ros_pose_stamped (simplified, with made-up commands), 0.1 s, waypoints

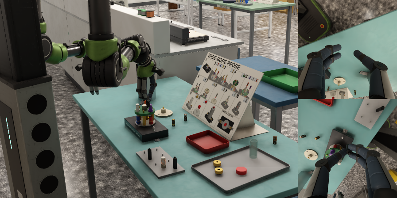R 378 -15 953, 0 0 -100, -96 -28 0, 2, tips 0 -9 145, 12 11 147, -12 10 146. L 373 391 886, 0 0 -100, 64 77 0, 30, tips 0 24 145, 12 -23 146, -12 -22 146. Base. Camera -549 -1254 1511, 56 75 -34, 79 -61 -5
right_pose: {position: {x: 0.3783, y: -0.0145, z: 0.9526}, orientation: {x: 0.801, y: -0.598, z: 0.002, w: 0.001}}
right_gripper: {position: 0.0018}
right_thumb: {thumb_x: 0.0000, thumb_y: -0.0087, thumb_z: 0.1449}
right_index: {index_x: 0.0115, index_y: 0.0105, index_z: 0.1467}
right_middle: {middle_x: -0.0115, middle_y: 0.0100, middle_z: 0.1464}
left_pose: {position: {x: 0.3727, y: 0.3912, z: 0.8859}, orientation: {x: 0.339, y: 0.941, z: -0.002, w: 0.001}}
left_gripper: {position: 0.0298}
left_thumb: {thumb_x: 0.0000, thumb_y: 0.0241, thumb_z: 0.1449}
left_index: {index_x: 0.0115, index_y: -0.0231, index_z: 0.1464}
left_middle: {middle_x: -0.0115, middle_y: -0.0224, middle_z: 0.1464}
base: {forward: 0.0000, left: 0.0000, turn_left: 0.000}

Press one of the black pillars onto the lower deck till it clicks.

right_pose: {position: {x: 0.4223, y: 0.0907, z: 0.9426}, orientation: {x: 0.847, y: -0.532, z: 0.002, w: 0.001}}
right_gripper: {position: 0.0000}
right_thumb: {thumb_x: 0.0000, thumb_y: 0.0004, thumb_z: 0.1406}
right_index: {index_x: 0.0115, index_y: 0.0008, index_z: 0.1430}
right_middle: {middle_x: -0.0115, middle_y: 0.0022, middle_z: 0.1432}
left_pose: {position: {x: 0.3729, y: 0.3914, z: 0.8856}, orientation: {x: 0.341, y: 0.940, z: -0.002, w: -0.004}}
left_gripper: {position: 0.0299}
left_thumb: {thumb_x: 0.0000, thumb_y: 0.0236, thumb_z: 0.1448}
left_index: {index_x: 0.0115, index_y: -0.0223, index_z: 0.1462}
left_middle: {middle_x: -0.0115, middle_y: -0.0224, middle_z: 0.1462}
base: {forward: -0.0003, left: 0.0003, turn_left: 0.000}
